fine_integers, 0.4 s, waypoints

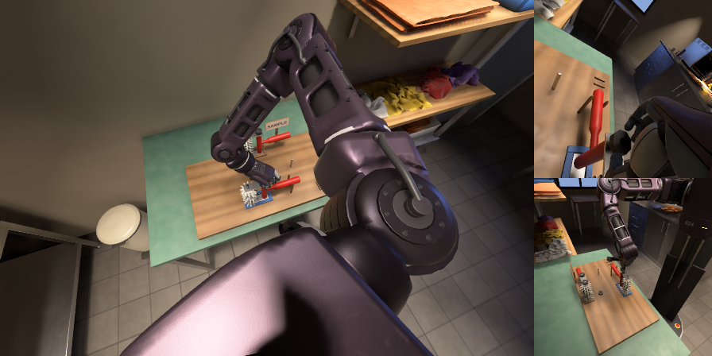R 329 -219 155, 0 0 -100, -77 -64 0, 21, tips 13 16 91, 14 62 91, 5 37 62, -8 33 55, -18 33 50. Base. Head -39 62. Camera 101 -43 710, 37 -30 -88, -64 -77 0
32882,-21911,15526,28462,-13264,-40,2054,1343,1637,9083,1365,6213,9106,542,3689,6218,-830,3337,5544,-1776,3279,5035,0,0,0,-6883,10749

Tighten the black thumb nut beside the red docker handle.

32912,-21923,15120,29967,-9431,-53,2050,1320,1592,9114,1331,6196,9096,543,3690,6228,-834,3344,5546,-1754,3270,5036,-2,7,1,-6880,10748
